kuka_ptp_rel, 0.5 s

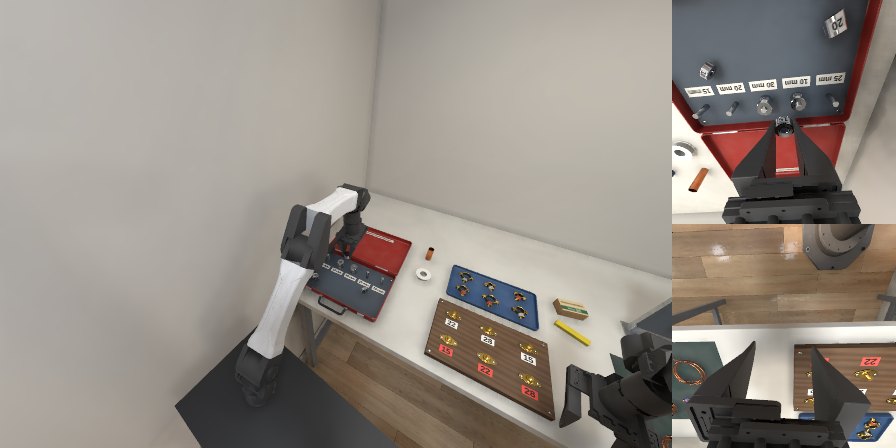R joints 0 26 94 59 91 1, 397 -302 76, 1 -1 -100, 1 100 -1, 75. L joints -9 51 52 70 90 -2, 518 371 80, 12 1 -99, -12 99 0, 24. Camera 22 51 713, 62 46 -64, 60 -80 0

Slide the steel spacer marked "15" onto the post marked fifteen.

L: PTP_REL {A1 12.20, A2 2.58, A3 -6.58, A4 3.40, A5 1.38, A6 12.07}
L: GRIP(21.7)
